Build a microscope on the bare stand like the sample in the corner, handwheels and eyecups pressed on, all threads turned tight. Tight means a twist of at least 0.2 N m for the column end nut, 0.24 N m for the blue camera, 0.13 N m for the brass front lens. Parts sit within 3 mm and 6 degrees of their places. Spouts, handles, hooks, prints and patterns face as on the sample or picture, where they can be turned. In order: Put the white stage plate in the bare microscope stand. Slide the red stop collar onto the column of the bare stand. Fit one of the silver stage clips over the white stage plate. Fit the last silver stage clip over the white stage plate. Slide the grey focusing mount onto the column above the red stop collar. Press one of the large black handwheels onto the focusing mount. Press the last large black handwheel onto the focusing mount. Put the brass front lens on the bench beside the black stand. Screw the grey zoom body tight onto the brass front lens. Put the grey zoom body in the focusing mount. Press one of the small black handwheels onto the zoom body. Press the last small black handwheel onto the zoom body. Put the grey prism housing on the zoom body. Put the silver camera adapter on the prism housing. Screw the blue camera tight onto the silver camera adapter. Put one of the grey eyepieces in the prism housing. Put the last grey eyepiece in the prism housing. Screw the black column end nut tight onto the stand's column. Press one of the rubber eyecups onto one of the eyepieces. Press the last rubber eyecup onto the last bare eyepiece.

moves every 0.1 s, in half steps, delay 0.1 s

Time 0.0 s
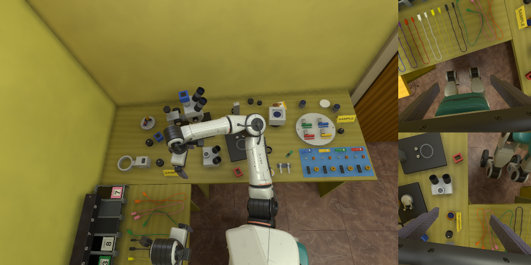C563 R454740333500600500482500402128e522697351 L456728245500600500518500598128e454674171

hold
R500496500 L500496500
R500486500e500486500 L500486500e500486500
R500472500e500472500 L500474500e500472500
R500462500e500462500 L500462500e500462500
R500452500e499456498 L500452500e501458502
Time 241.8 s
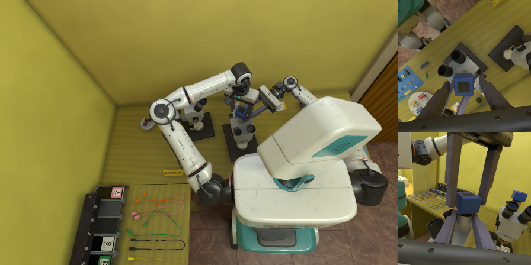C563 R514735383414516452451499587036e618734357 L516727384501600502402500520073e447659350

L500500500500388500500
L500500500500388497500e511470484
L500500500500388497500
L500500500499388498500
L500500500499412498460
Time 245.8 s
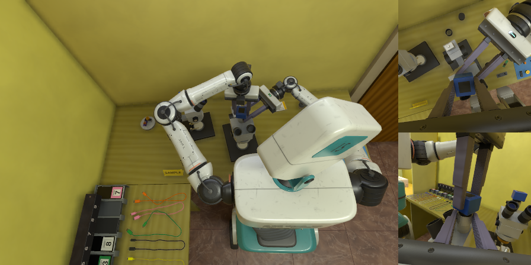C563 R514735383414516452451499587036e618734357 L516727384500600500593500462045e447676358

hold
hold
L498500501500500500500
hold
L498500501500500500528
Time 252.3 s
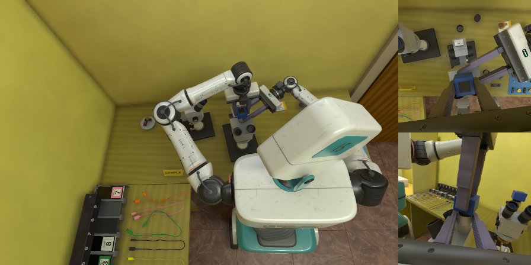C563 R514735383414516452451499587036e618734357 L516727384500600500600500492045e447675357

L498500501501566502500
hold
L498500501500504500500
hold
hold
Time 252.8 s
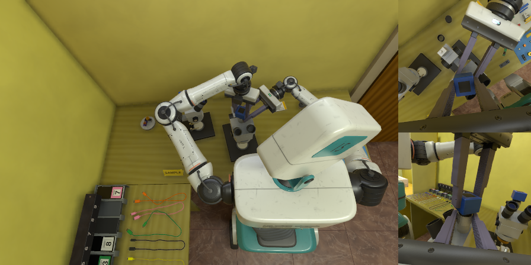C563 R514735383414516452451499587036e618734357 L515727384500600500589500454045e447676358

L498500501498500501528
hold
hold
hold
hold
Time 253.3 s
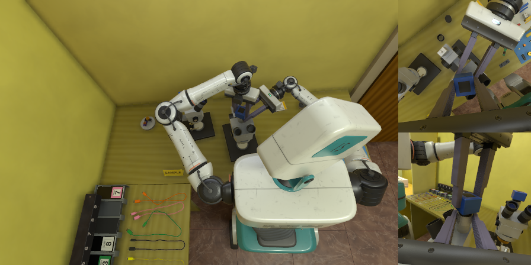C563 R514735383414516452451499587036e618734357 L515727384500600500589500454060e447676358

hold
L502500499500492500500
L502500499502452499500
L502500499502410499500e497484492
L500500500502392499500
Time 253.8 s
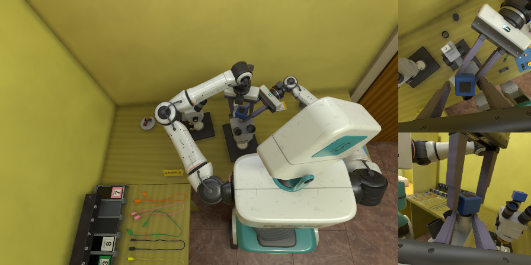C563 R514735383414516452451499587036e618734357 L515727384500600500599500488073e447675357

L501500502500388497500
L500500500500388497500e496482491
L498500501499388498500
L500500500499386498500
L500500500500386497500e497480490
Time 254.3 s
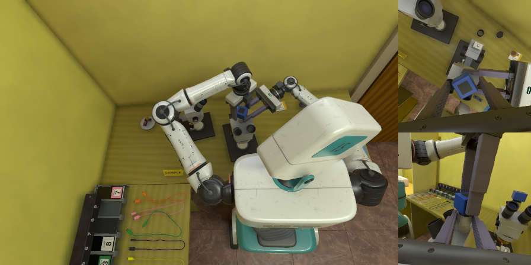C563 R514735383414516452451499587036e618734357 L515727384501600501558499581073e446670355

L500500500500388497500
L500498500500388497500
L500500500500388497500e500476487
L500500500499388498500
L500500500499388498500
